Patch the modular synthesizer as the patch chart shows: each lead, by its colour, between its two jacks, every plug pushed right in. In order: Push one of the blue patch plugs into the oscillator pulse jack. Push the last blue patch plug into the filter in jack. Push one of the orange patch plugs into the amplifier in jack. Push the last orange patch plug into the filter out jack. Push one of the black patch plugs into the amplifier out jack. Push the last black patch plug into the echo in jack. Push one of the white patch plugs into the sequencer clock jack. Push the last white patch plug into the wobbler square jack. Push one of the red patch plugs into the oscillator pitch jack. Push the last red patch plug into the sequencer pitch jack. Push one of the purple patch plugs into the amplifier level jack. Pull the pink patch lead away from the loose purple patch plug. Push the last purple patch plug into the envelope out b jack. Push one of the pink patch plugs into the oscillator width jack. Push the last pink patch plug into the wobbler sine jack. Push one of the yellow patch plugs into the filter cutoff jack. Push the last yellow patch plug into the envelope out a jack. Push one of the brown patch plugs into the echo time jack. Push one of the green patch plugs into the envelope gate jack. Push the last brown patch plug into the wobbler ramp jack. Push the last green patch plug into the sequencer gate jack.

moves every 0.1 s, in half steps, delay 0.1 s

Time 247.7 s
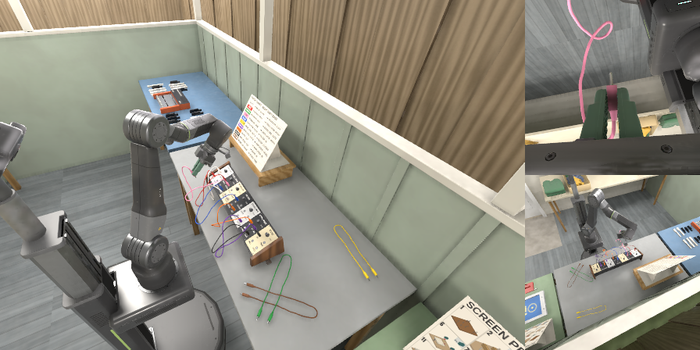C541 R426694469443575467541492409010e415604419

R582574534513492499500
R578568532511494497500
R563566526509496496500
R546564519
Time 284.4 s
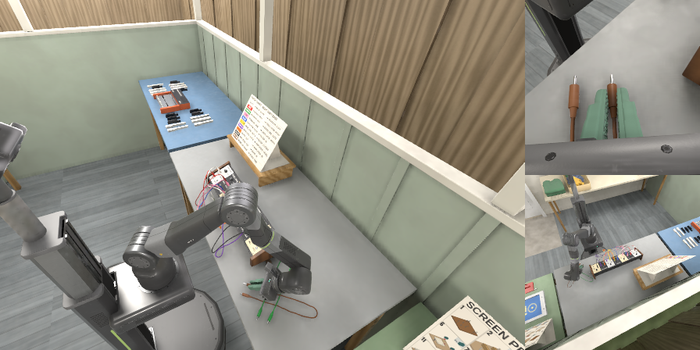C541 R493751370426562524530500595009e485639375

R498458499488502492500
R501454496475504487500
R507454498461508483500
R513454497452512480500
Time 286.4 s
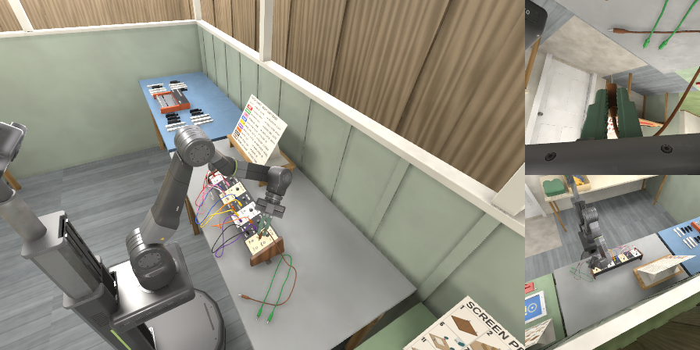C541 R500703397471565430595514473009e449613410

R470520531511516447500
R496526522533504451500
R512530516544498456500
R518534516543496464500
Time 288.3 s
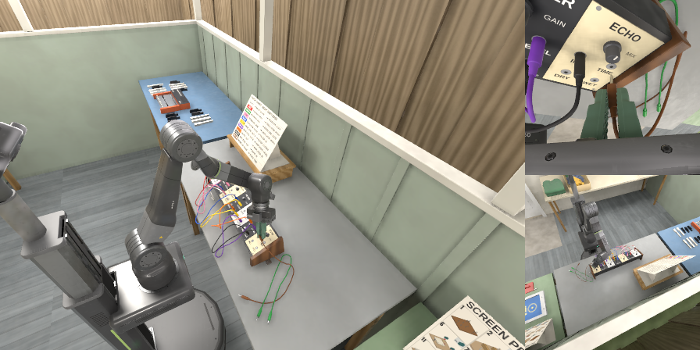C541 R503725408504590456589477461009e440608409

hold
hold
hold
R498500499501500498500
R500502500499500498500
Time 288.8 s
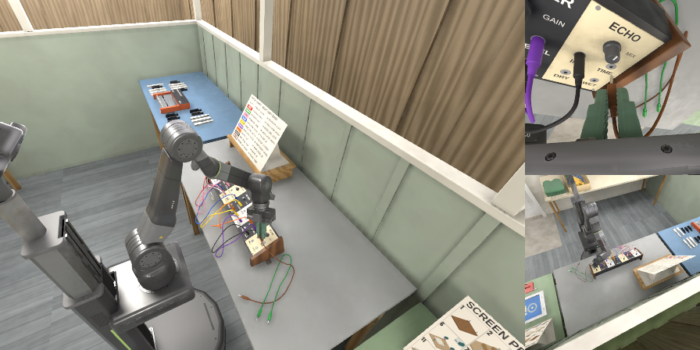C541 R503725408504590456589477461009e440608409

R500506500499500498500
R502508501
R502510501
R502510501
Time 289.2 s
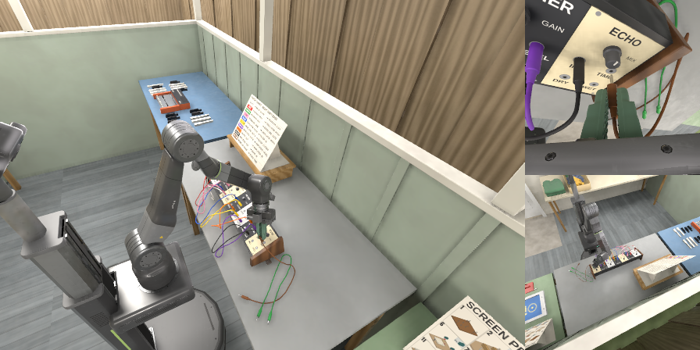C541 R504727409506589456589475461009e441609410

R502508501
R502508501
R502510501
R504512501
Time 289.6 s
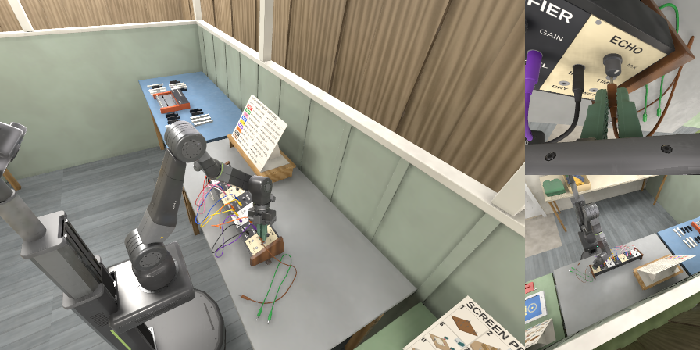C541 R504729409506589455589475461009e442610411

R504514501
R504512501
R506516502
R506516502
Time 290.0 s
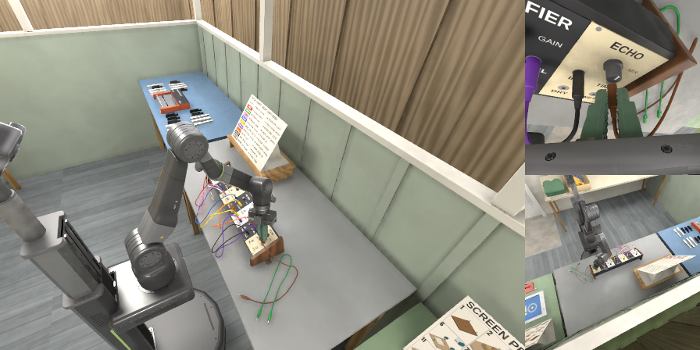C541 R505730409505589455589475461009e444611412

R504512501
hold
hold
R500504500
R498498499502500499510
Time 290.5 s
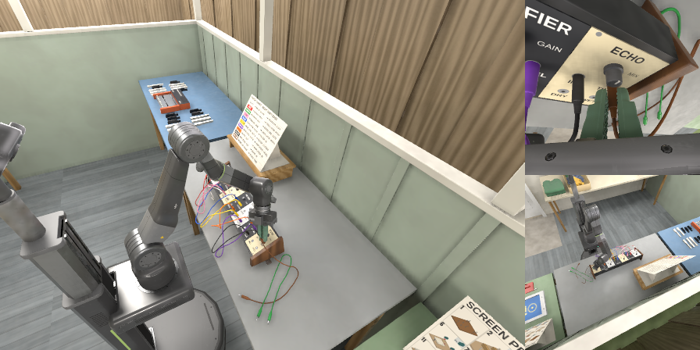C541 R505731409505589455589475461009e445611413

R498496499502500499509
hold
hold
R498496499
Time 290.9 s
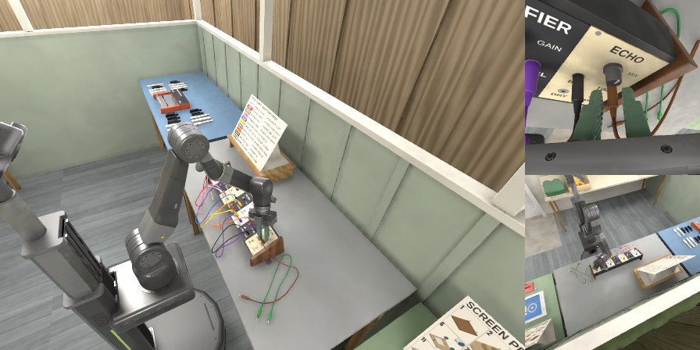C541 R505731409506589456589475461018e444611412

R498484506
R497470512
R493452519
R490436520
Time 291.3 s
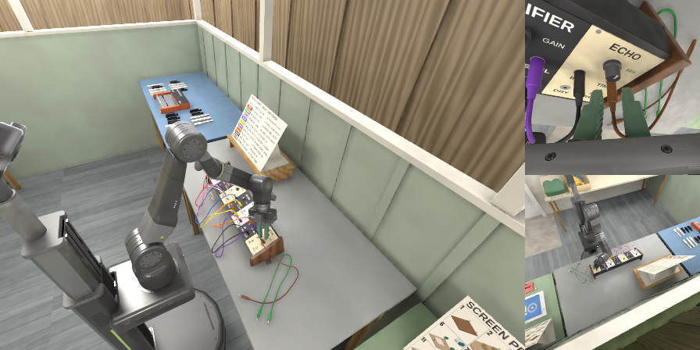C541 R505727411506590456589475461018e442610411

R483416516499498502500
R477406506498494506508
R478416483495476517500
R485436467491456531500
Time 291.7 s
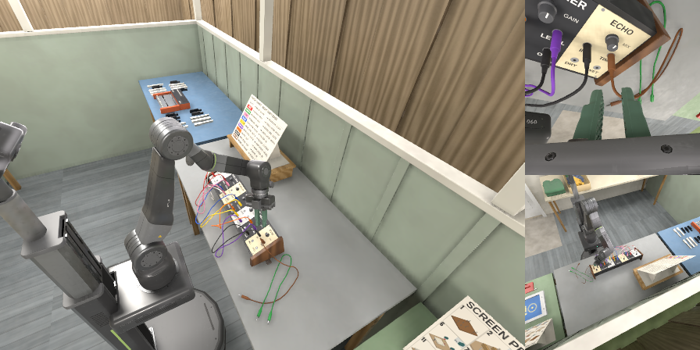C541 R502710414505589455590476463018e432604406

R492462456491448539500
R497482453493448540500
R499494452492446542500
R501500452492446542500
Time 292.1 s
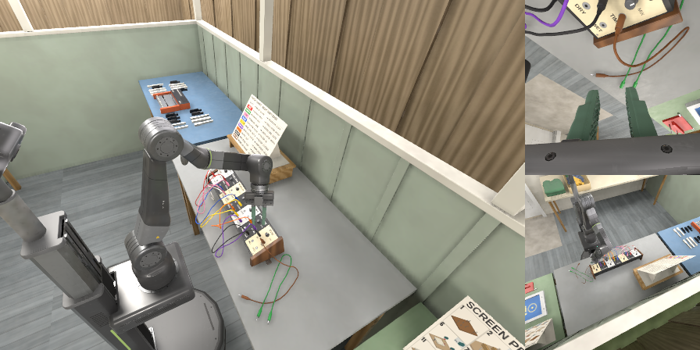C541 R500701406499588452600501499026e429602401

R501506452494448542500
R501508451496448543500
R503510451498448543500
R505512454498448543500
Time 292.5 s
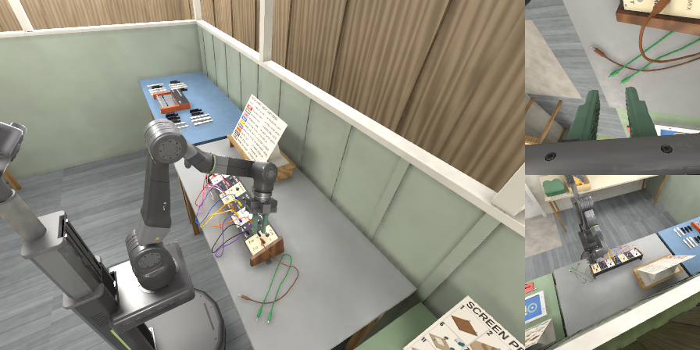C541 R500702395492584446587532538026e432603400

R505516454500448544500
R505518454502448544500
R506522456502450544500
R506526458504450545500
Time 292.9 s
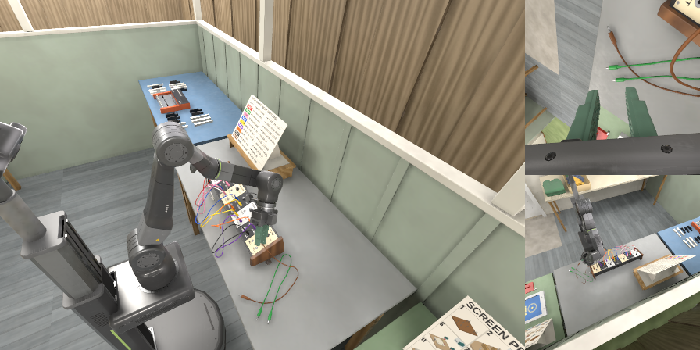C541 R501705385486581443551556566026e438605399

R507530460506450545500
R507532460506450545500
R506534462508450544500
R506534462510450544500
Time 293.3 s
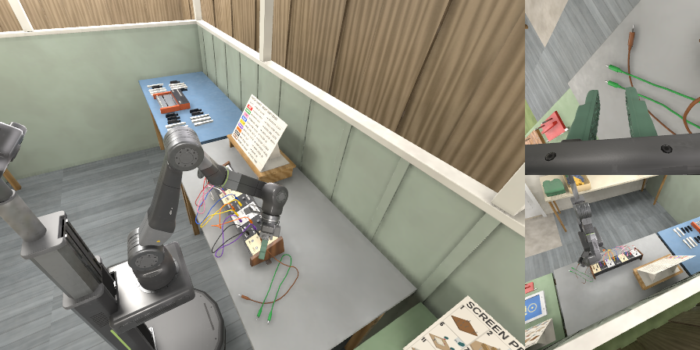C541 R503712376481577439502562579026e445608399

R505536462510450544500
R506538464510450544500
R506538464512450545500
R504540464512452545500
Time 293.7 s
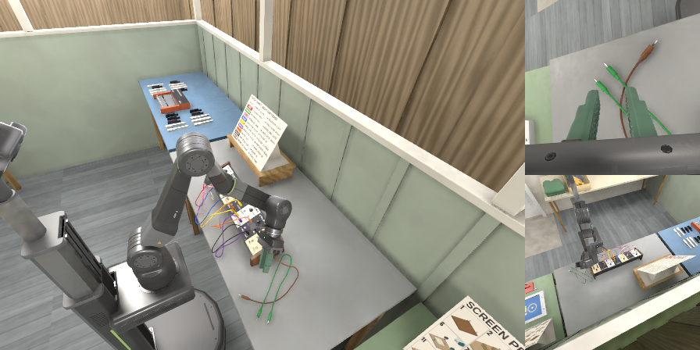C541 R505720368478575438453547574026e453612397

R503542461513452543500
R503546461511454541500
R500548463511458536500
R500548465510464532500
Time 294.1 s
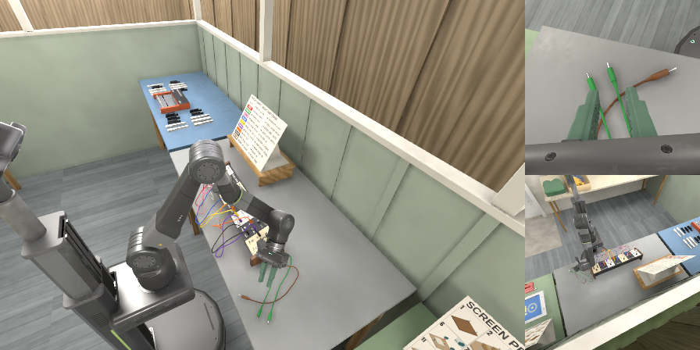C541 R506730359476574437418519554026e462617395

R495546467508474523500
R491544473504484514500
R491534481501494504500
R494524486
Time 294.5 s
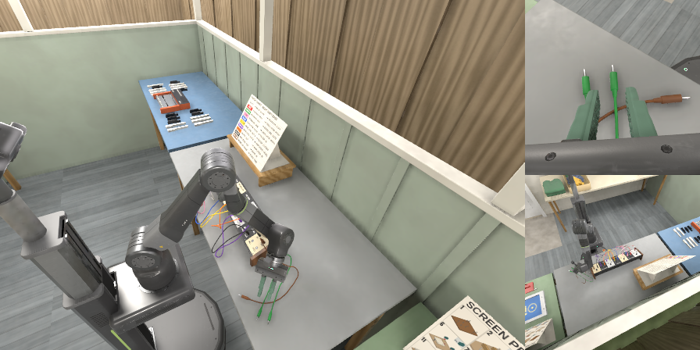C541 R506742352475572436406499535026e470624393

R496512493499502498500
hold
R498498501501500498500
hold
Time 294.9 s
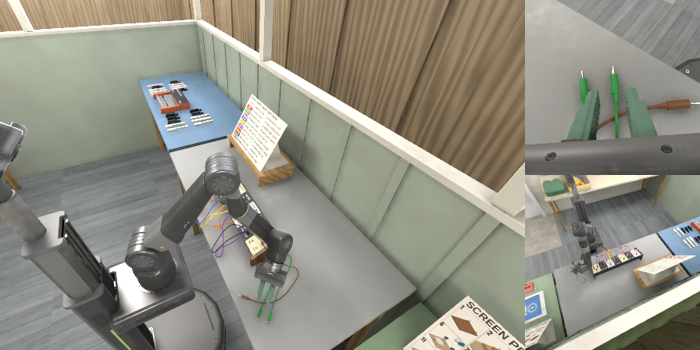C541 R505744350475572436407500536026e471625392

hold
R495508495500500500495
R491516489
R490520485
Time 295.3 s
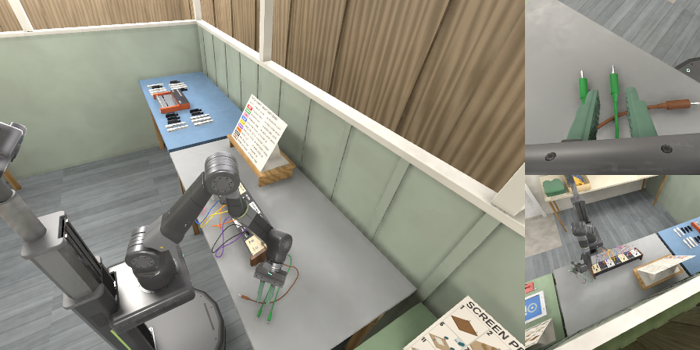C541 R505745350475573436407500536026e472625392

R490520483
R492520483
R491518487
R492512492
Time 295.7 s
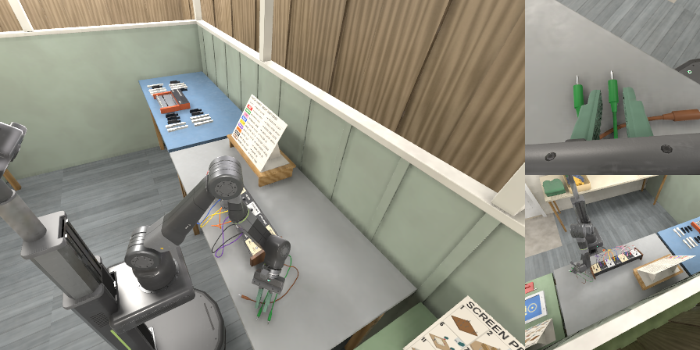C541 R503750346475573436407500536021e474627390

R496506493
R497504495
R498502499500500500479
hold
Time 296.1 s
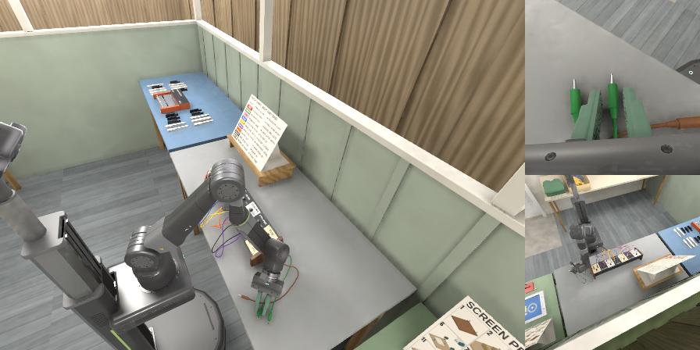C541 R503752345475573436407500536021e476628389

hold
hold
hold
hold
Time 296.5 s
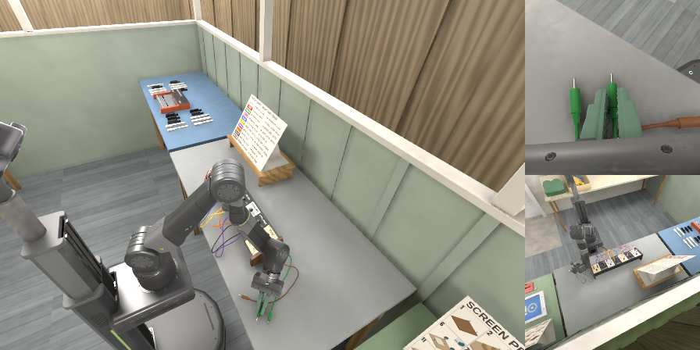C541 R503752345475572436407500536009e476628389

hold
R498482499
R498464499
R497444497500498500500
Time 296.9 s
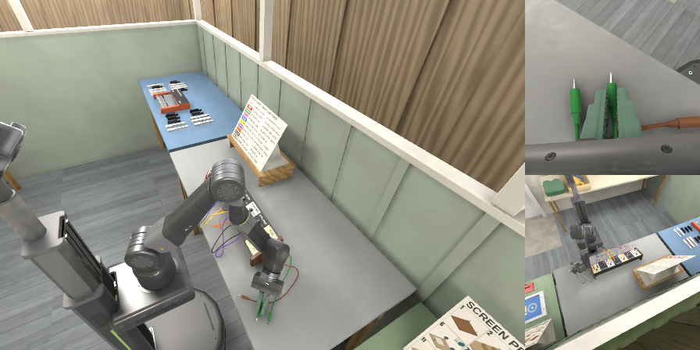C541 R503751345475572436407500536009e475628389

R498430493501496504500
R499410487502492509500
R502394484502488509500
R504384480502486509500
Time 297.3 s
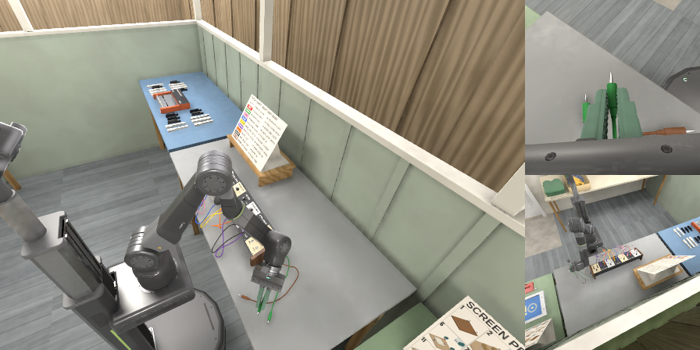C541 R503736343475572436406496533009e465619387

R502380478500486508500
R503378476500486508500
R503378476498484506500
R503378476497484503500
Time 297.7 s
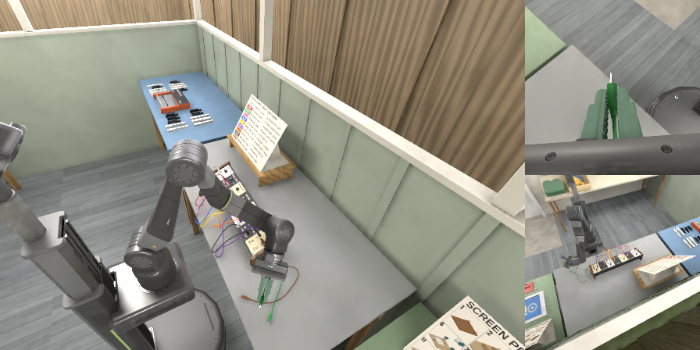C541 R504710338478572434403490522009e448608384

R503378474497484503500
R506378473495484503500
R505378474494484500500
R507378477494482498500
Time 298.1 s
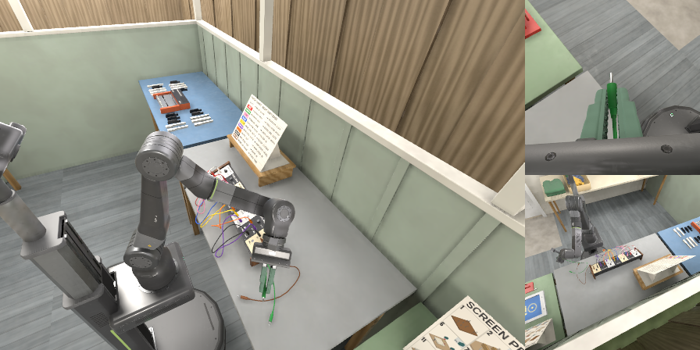C541 R505680332486570430401488508009e430600381

R508376477493480496500
R514376479491480493500
R519378485490478493500
R527378493490474491500
